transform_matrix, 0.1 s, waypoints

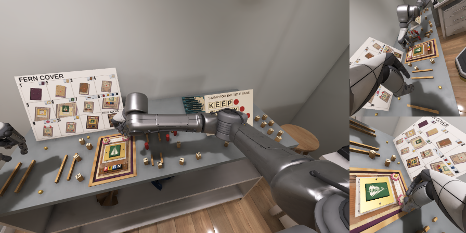R 617 112 40, 1 1 -100, 70 71 2, 0, tips 18 40 123, 19 60 125, 7 48 69, -11 46 61. L 500 420 153, 0 0 -100, -50 87 0, 11, tips 15 -31 134, 17 -69 136, 7 -47 80, -11 -44 71. Base. Head -13 41. Camera 137 -17 539, 73 -17 -66, -23 -97 0
right matrix: -0.711 0.704 0.014 0.617 0.704 0.710 0.010 0.112 -0.003 0.017 -1.000 0.040; gripper: 0.000; thumb: 0.018 0.040 0.123; index: 0.019 0.060 0.125; middle: 0.007 0.048 0.069; ring: -0.011 0.046 0.061
left matrix: -0.866 -0.500 0.001 0.500 -0.500 0.866 0.001 0.420 -0.001 0.000 -1.000 0.153; gripper: 0.011; thumb: 0.015 -0.031 0.134; index: 0.017 -0.069 0.136; middle: 0.007 -0.047 0.080; ring: -0.011 -0.044 0.071
base: 0.000 0.000 0.000
head: -0.231 0.722

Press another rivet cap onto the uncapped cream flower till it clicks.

right matrix: -0.707 0.707 0.014 0.617 0.707 0.707 0.010 0.112 -0.003 0.017 -1.000 0.039; thumb: 0.018 0.047 0.120; index: 0.020 0.054 0.122; ring: -0.011 0.045 0.063
left matrix: -0.866 -0.501 0.001 0.500 -0.501 0.866 0.001 0.420 -0.001 0.001 -1.000 0.153; middle: 0.006 -0.047 0.080; ring: -0.011 -0.043 0.071
base: 0.000 0.000 -0.001
head: -0.236 0.722
